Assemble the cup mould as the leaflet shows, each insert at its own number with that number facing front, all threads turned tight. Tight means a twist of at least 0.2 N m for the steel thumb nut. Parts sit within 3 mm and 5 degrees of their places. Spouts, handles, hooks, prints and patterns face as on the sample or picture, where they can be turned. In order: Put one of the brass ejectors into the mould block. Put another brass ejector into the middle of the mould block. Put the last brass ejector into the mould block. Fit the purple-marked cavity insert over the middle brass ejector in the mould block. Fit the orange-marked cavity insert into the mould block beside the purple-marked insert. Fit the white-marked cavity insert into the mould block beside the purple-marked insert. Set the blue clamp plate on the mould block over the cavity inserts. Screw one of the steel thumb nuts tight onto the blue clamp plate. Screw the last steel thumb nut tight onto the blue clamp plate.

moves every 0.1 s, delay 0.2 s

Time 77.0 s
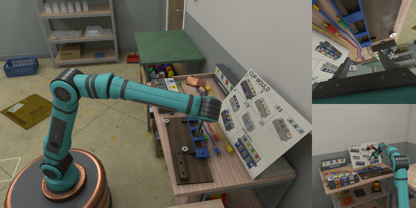C537 R553671448501573569400500502080

R499527500500496500500
R499513500
hold
hold
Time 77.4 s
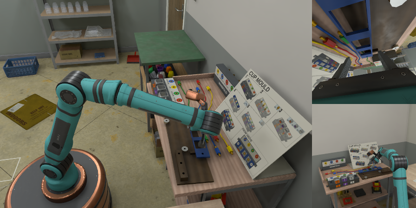C537 R553685447496572569400500494080

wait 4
R499499501
R499499502
hold
hold
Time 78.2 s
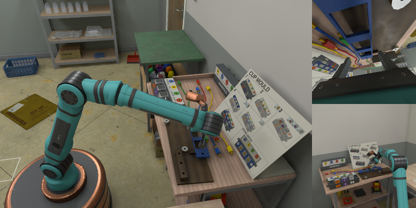C537 R553686447496572569400500494080

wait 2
R499503500
R499509500
R498516500
R498520500
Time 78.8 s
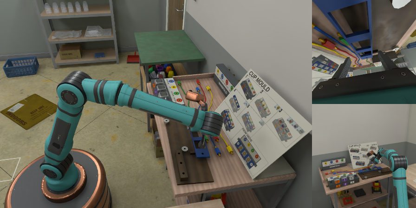C537 R553686448496572569400500494080

R498520501
R499517501
R499511501
hold
